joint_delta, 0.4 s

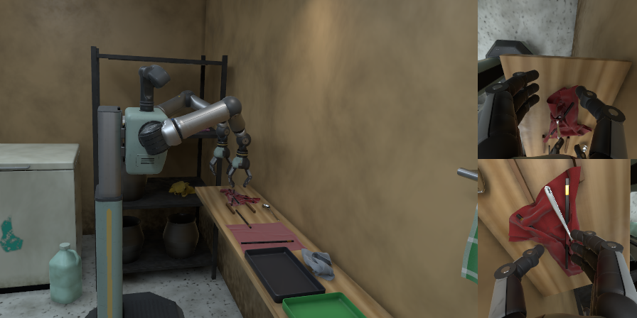R joints 116 0 -123 87 -58 30 14, 526 25 84, -5 0 -100, -96 28 4, 43, tips 0 -31 145, 23 29 147, 0 30 147, -23 29 146. L joints 117 44 -119 115 -73 13 -23, 482 230 93, 1 -1 -100, 100 -2 1, 59, tips 0 39 145, 23 -38 147, 0 -38 147, -23 -38 146. Torso joints 709. Base. Camera -91 -1903 691, 29 93 -23, 96 -29 6

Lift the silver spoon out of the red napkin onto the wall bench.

R512495490520521513396506t500497500i500502500m500502500r500502500 L494489503491503500503501t500500500i500500500m500499500r500499500 B500500500
